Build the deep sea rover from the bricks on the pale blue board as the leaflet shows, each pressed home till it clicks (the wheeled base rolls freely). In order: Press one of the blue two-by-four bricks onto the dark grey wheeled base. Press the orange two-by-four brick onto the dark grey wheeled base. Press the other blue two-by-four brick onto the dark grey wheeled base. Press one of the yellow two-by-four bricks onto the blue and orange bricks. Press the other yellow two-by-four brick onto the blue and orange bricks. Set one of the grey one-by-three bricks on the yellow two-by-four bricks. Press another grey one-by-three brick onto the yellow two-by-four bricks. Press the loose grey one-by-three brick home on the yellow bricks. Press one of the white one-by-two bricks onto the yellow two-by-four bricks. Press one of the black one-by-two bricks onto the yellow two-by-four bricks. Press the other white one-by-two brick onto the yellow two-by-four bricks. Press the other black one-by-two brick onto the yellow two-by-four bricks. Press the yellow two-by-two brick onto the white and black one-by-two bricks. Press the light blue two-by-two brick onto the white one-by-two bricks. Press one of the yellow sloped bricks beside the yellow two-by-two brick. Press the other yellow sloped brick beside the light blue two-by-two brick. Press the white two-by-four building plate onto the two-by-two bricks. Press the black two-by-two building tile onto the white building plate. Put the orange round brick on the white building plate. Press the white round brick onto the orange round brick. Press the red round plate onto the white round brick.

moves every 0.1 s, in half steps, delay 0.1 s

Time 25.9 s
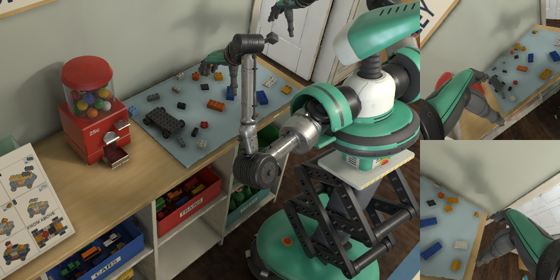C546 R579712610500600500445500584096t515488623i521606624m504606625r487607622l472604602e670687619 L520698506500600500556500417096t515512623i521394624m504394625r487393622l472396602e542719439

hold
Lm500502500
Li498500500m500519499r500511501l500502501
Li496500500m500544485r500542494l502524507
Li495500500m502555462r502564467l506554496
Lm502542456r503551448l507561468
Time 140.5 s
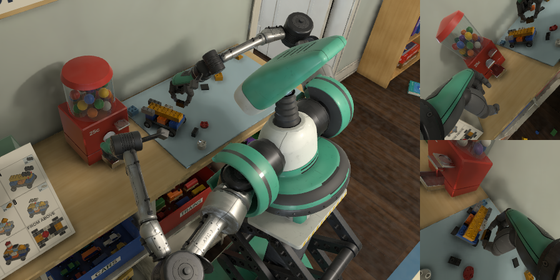C546 R488752543498600499409498542014t515526624i515567625m507544567r490540559l479540554e585697577 L451737455500600500544500410029t515484624i515423626m506456574r490460566l479460559e493719362

Rm500500497l500501498
Rm500501498r499501499
hold
R500500500
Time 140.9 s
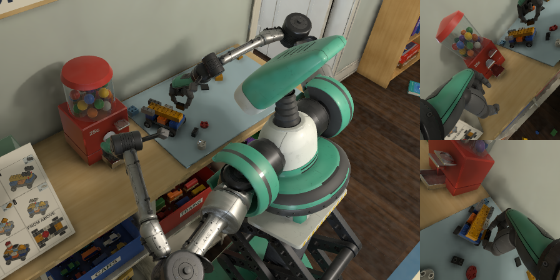C546 R488753542498600499410499543015t515526624i515567625m507544563r490541557l478542552e584698577 L451737456500600500544500410029t515484624i515423626m506456574r490460566l479460559e493719362

R499504499m500501499r500501499
R496506496
R499514496
R501520499
R503522500500498500500
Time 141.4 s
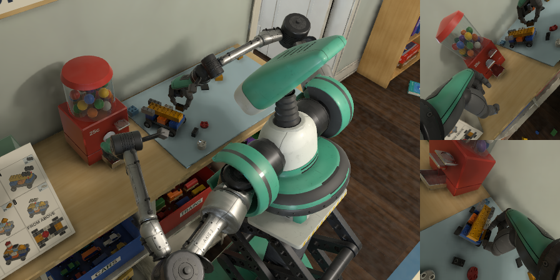C546 R487754542498600499410499543015t515526624i515567625m507545562r490542556l478542551e583698577 L451737456500600500544500410029t515484624i515423626m506456574r490460566l479460559e494719362

R500520500
R499514499
R497508497
R497504497
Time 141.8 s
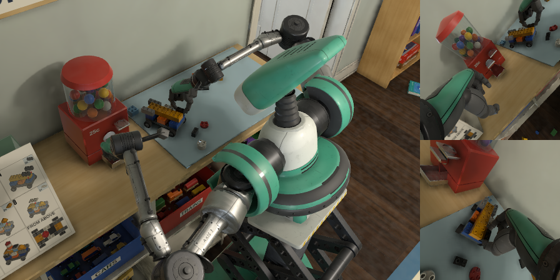C546 R487759541499600499409499542015t515526624i515567625m507545562r490542556l478542551e582700577 L451737456500600500544500410029t515484624i515423626m506456574r490460566l479460559e494719362

R497504497
R499506499
R499508499
R501514499
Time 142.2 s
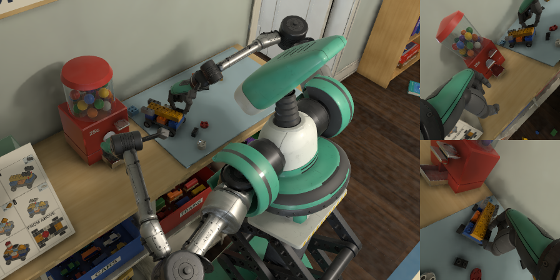C546 R487759541498600499409499542015t515526624i515567625m507545562r490542556l478542551e582700577 L451737456500600500544500410029t515484624i515423626m506456574r490460566l479460559e493719362

R503518500e500500500
R503516500
hold
hold
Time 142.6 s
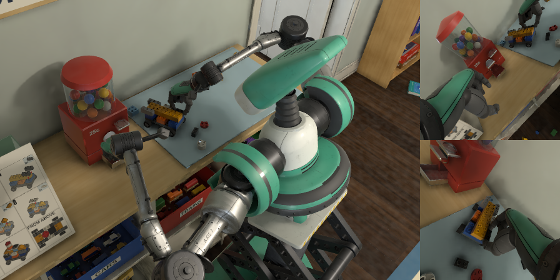C546 R487760541498600499409498542015t514526624i515567625m507545562r490542556l478542551e582700577 L451737455500600500544500410029t515484624i515423626m506456574r490460566l479460559e494718362

hold
R501506499 L499480501
R501500499t502513497i502487497r500501500 L498456504
R500496500t501504499i501496499 L501426510
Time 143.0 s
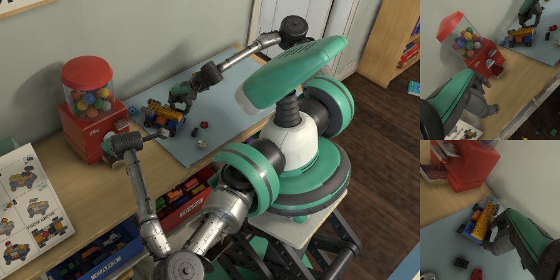C546 R487760541498600499409499542015t514526624i515567625m507545562r490542556l478542551e582700577 L451734456500600500544500410029t515484624i515423626m506456574r490460566l479460559e492718363

R500492500t500499500i500501500r500499500 L503406519500498500500
R500474500t500499500i500501500r500499500 L507390534500496500500
R504454502 L512386552500494500500
R516430512 L519396575499492501500
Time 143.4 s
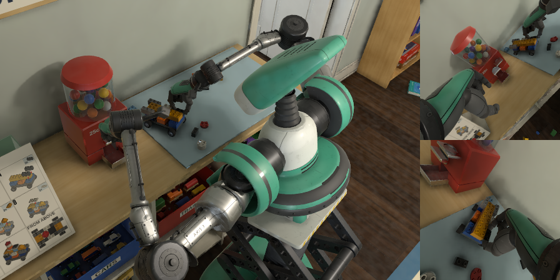C546 R487758541499600499409499542018t515525624i515569625m507545562r490542556l478542551e582699577 L452718459500600500546500411029t515484624i515423626m506456574r490460566l479460559e482716370

R536420524t500496500i500505500m500499504r500499502l500499502 L524414595499490501500
R566434546500498500500t500492500i500508500m500498507r500499506l500499503e586484508 L529438612499490501500e436450623
R592458562499496499500m500498507l500499503 L532458622500488500500
R607476570499494499500m500499507l501497504 L535476628500488500500
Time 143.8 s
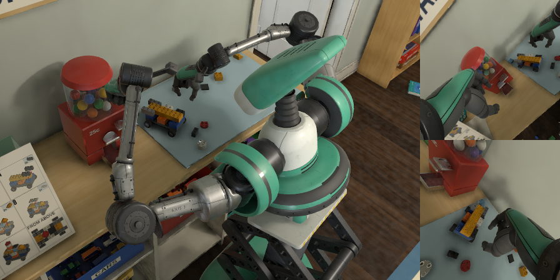C546 R494744546498600500409498542022t515521624i515573625m507544566r490541559l478541553e592696578 L456700477500600500551500414029t515484624i515423626m506456574r490460566l479460559e464708393

R611482572r500500502l501498503 L536490629500488500500
R610486573500496497500m499500504r500500502l501499503 L533498629501488501500
R607484573500496497500r500500502 L532500628501486501500e500464610
R608484572500494497500r500500502l500500502 L531502629501486501500e512462611
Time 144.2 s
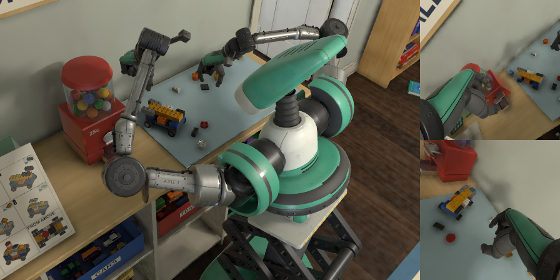C546 R516740561498600499408499539028t515517624i515577625m507543573r490541563l479538557e620703579 L462697503501600499558499419029t515484624i515423626m506456574r490460566l479460559e459699418

R608484572500494497500r500500502 L532502628501488501500e520468611
R610484573 L532506628501488501500e529472609
R606484572500496497500l500501501 L529512625501488501500
R599484567500496497500 L528520620501488501500
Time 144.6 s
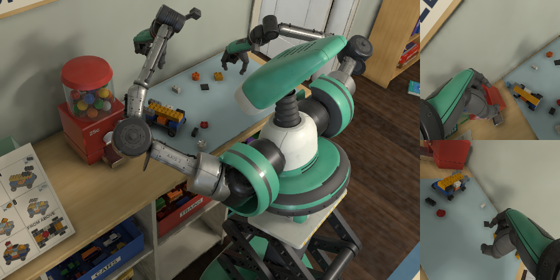C546 R537737576499600500407499536028t515517624i515577625m506543574r490541566l479538559e642714571 L468697530501600499566499425029t515484624i515423626m506456574r490460566l479460559e462692441

R585490558499496499500 L528528617501488501500
R559500541e527528473 L527538613501488501500
R534512523500498497500e515522484 L525548607504490502500e550506582
R514512509 L521560600504492502500e549512572
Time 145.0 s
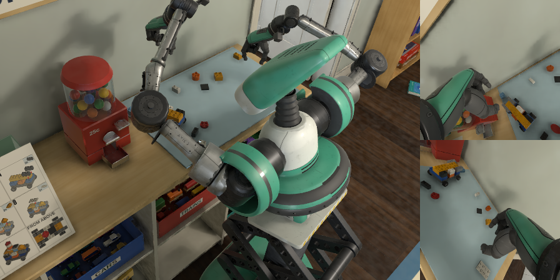C546 R555735589499600500406499534029t515517624i515577625m506543574r490541566l478539560e653721563 L474702554501600499572498431029t515484624i515423626m506456574r490460566l479460559e472690463

L518564591503492500500
R499500499500500500500 L517578579501492501500
R499498499 L515584570501494501500e540520547
L511590557503494500500e531522537
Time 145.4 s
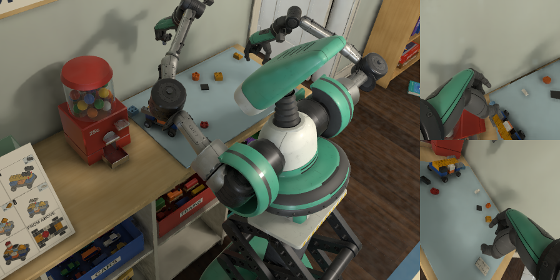C546 R556737590500600500406500533029t515517624i515577625m506543574r490541566l479539560e653723562 L479718575500600499577499436029t515484624i515423626m506456574r490460566l479460559e484695479

L509592549
L508598539501498499500
L507600531500498500500
L505598523
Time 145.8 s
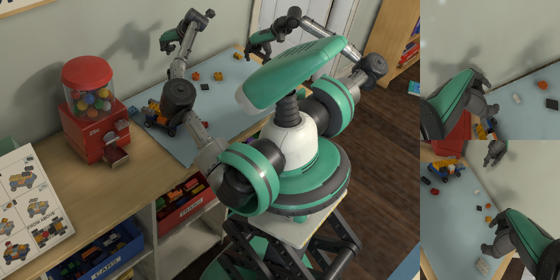C546 R557737590500600500406500533029t515517624i515577625m506543574r490541566l479539560e653723562 L480734583501600499578499438029t515484624i515423626m506456574r490460566l479460559e488700484

L505596517501498501500
L502594511
L503590506
L501572504501500499500
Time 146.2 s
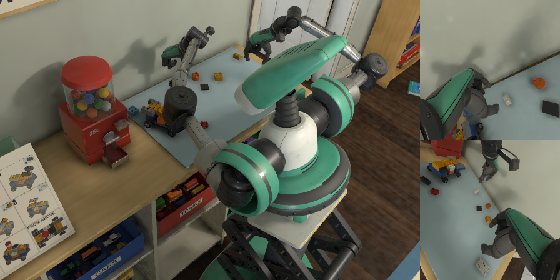C546 R556737590500600500406500533029t515517624i515577625m506543574r490541566l479539560e653723562 L481757588500600499579500439029t515484624i515423626m506456574r490460566l479460559e489713488

L501550501
L500526500
hold
hold
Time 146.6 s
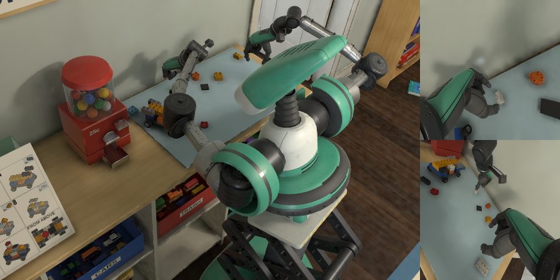C546 R556737590500600500406500533029t515517624i515577625m506543574r490541566l479539560e653723562 L481766588500600500579500439029t515484624i515423626m506456574r490460566l479460559e489716488

hold
L501514501
L503528500t500496500i500503500
L503536500t500494500i500505500
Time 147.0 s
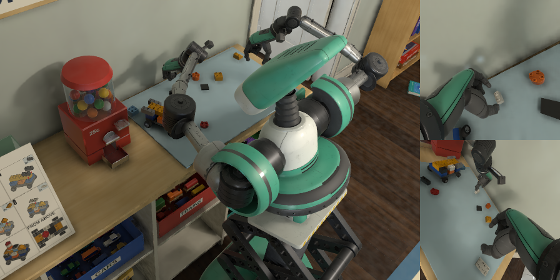C546 R556737590500600500406500533029t515517624i515577625m506543574r490541566l479539560e653723562 L481768588500600500579500439029t515484624i515423626m506456574r490460566l479460559e489717488

L500532500i500505500
L500520500t500496500i500505500e500520500
Lt500496500i500506500
Lt500496500i500506500
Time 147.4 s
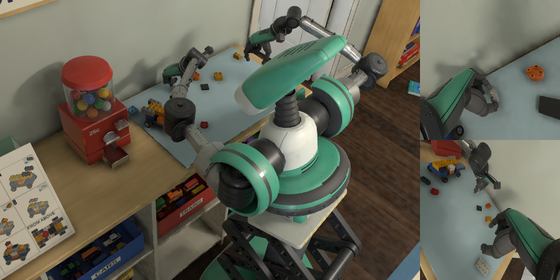C546 R556737590500600500406500533029t515517624i515577625m506543574r490541566l479539560e653723562 L482774588500600500579500439019t515477624i515429626m506456574r490460566l479460559e489721488

Lt500496500i500506500
Lt500500499i500502500
L500496500t500494499i501508498m500500499r500500499
L500478500t501487497i502514496m500500497r500500497l500500497
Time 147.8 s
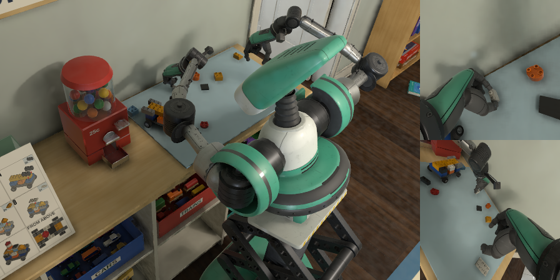C546 R556737590500600500406500533029t515517624i515577625m506543574r490541566l479539560e653723562 L481773588500600500579500439017t515476624i515432626m506456574r490460566l479460559e489721488

L500454497t501482496i502517495
L498422489m500500497r500500497l501500497
L496402474500498500500t501482495i502517495m500500497r500500497l501499498
L487400444500492500500t502482495m500500497l501499498e452448459
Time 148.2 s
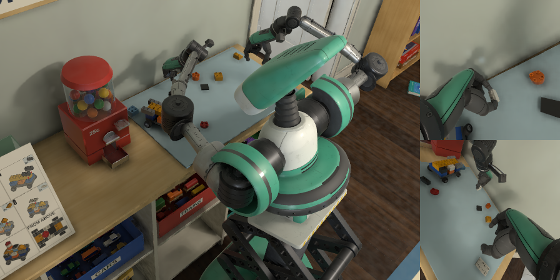C546 R556737590500600500406500533029t515517624i515577625m506543574r490541566l479539560e653723562 L481762587500600500580500439015t515475624i515434625m506456571r490460563l479460556e488718487

L480416410500488500500m500500497r500500497l500500498e429452437
L473446381499486499500m500500497l500500498e415470415
L471476367499484499500m500500497r500499497l500500498e416482401
L470494363497484500500e424484393
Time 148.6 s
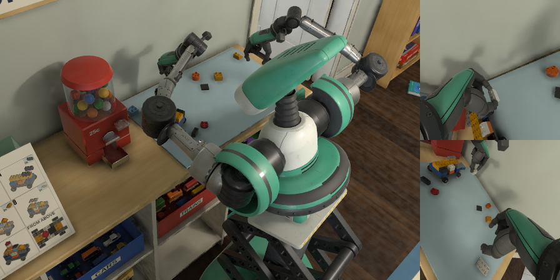C546 R556737590500600500406500533029t515517624i515577625m506543574r490541566l479539560e653723562 L478747568500600501584501446015t515474624i515433625m506456567r490460559l479460553e475709475

L471502361497484500500m500500497r500499498l500499498e437490395
L475508371497484500500e448500398
L477514388499486499500
L485528427m500499499r500499499l500499499
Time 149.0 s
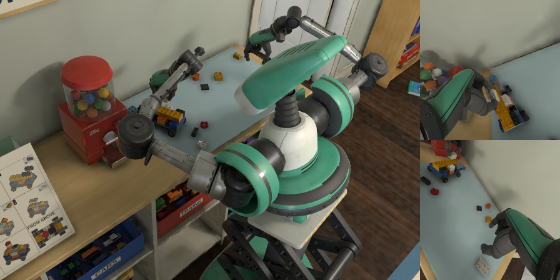C546 R556737590500600500406500533029t515517624i515577625m506543574r490541566l479539560e653723562 L472747542499600502590502456015t515474624i515433625m507456564r490459557l478459551e462707454

L493536466496496498500
L499530493
Lt501483496r499498499
L500502500500500500500
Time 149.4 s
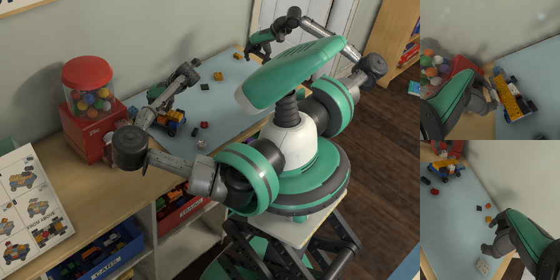C546 R556737590500600500406500534029t515517624i515577625m506543574r490541566l479539560e653723562 L471753535499600500591501458015t515474624i515433625m507455563r490458556l478458551e459710446

hold
L500502497
L501512499
L500524500
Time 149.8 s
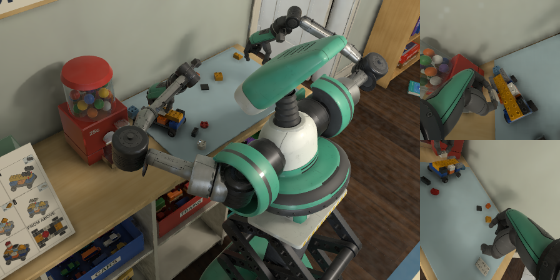C546 R556737590500600500406500533029t515517624i515577625m506543574r490541566l479539560e653723562 L471753535499600501591501458015t515475624i515434625m507455563r490457556l478458551e459710446

L500528500
L500524500
L501514501500502500500
L500508503
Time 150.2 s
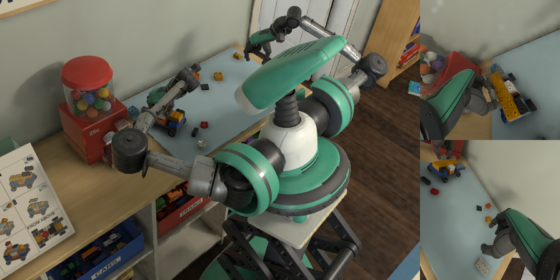C546 R556737590500600500406500533029t515517624i515577625m506543574r490541566l479539560e653723562 L471759535499600500591501458015t515475624i515434625m507455563r490457556l478458551e458713446

L500504503
L500506503
L501506501
L501508501
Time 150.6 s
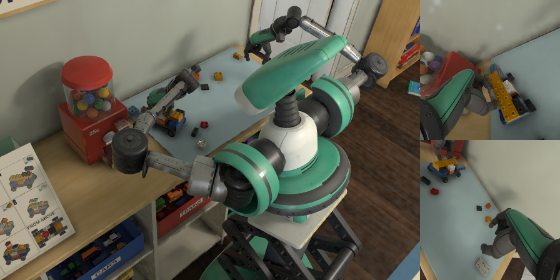C546 R556737590500600500406500533029t515517624i515577625m506543574r490541566l479539560e653723562 L471759536499600500590501457015t515474624i515434625m507455563r490457556l478458551e459713446

L501514499
L500518497e500502500
L500516497e500502500
hold
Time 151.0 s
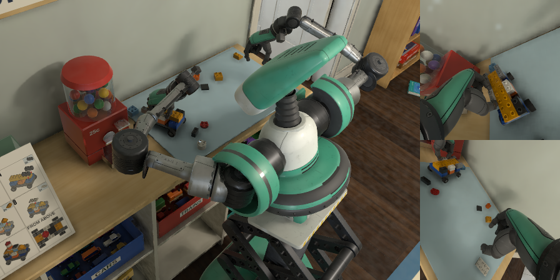C546 R557737590500600500406500533029t515517624i515577625m506543574r490541566l479539560e653723562 L471760536499600501591501458015t515474624i515433625m507455563r490457556l478458551e458714446

hold
hold
L499504499
L500498500t501487497i502513497
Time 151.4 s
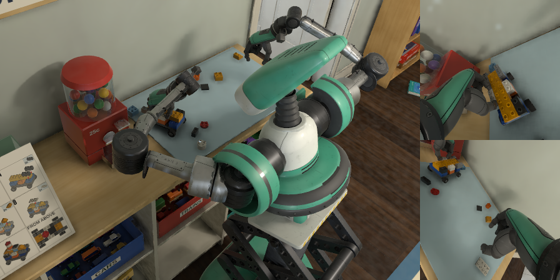C546 R557737590500600500406500533029t515517624i515577625m506543574r490541566l479539560e653723562 L471761536499600501591501457015t515474624i515434625m507455563r490457556l478458551e458713446

L500496500t500496499i501504499
L501492499t500501500i500499500
L501476499t500501500i500499500
L501456499500502500500
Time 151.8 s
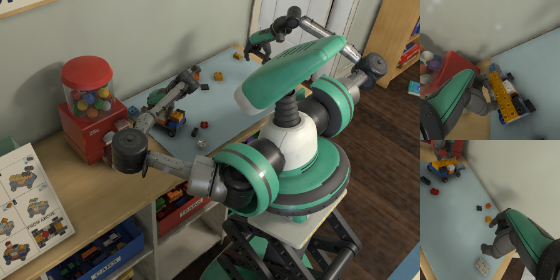C546 R556737590500600500406500533029t515517624i515577625m506543574r490541566l479539560e653723562 L471760536499600500590501457018t515476624i515432625m507455563r490457556l478458551e459713447

L511444498501516501500i500499500
L523446495500534503500t500506500i500493500m500501505r500501502l500501501e498474480
L536466492500552503500t500508500i500491500m500500506r500502506l501502505e493484466
L547486490501564504500m500500506r500502504l501503505e492498461
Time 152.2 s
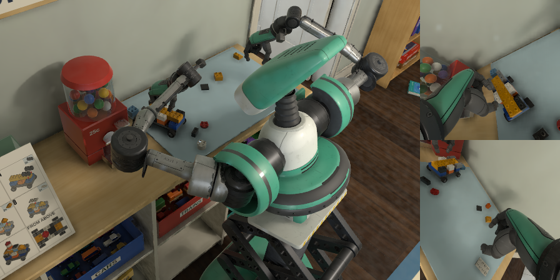C546 R556737590500600500406500533029t515517624i515577625m506543574r490541566l479539560e653723562 L475749535498600501579502439024t515480624i515426626m507456567r490458558l478459552e458708443

L552498488501572504500m500500506r500502507l501502506e491510457
L552500488500574506500m500501505l500500503e491510457
L552500488498572504500r500500505l500500503
L552500488498572504500r500500502
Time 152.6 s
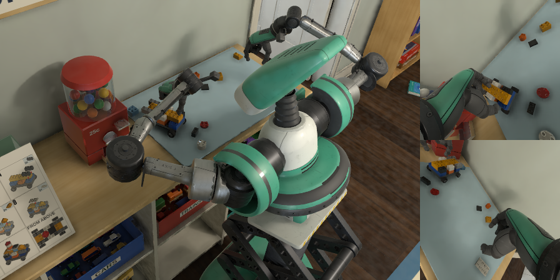C546 R556737590500600500406500533029t515517624i515577625m506543574r490541566l479539560e653723562 L484749533494600502545504411029t514484624i515423625m507456573r490460564l478461558e457710436

L550498490497572506500
L550502490497572506500l501500501
L550514490497570506500m500500501
L546532491497566506500e499518499
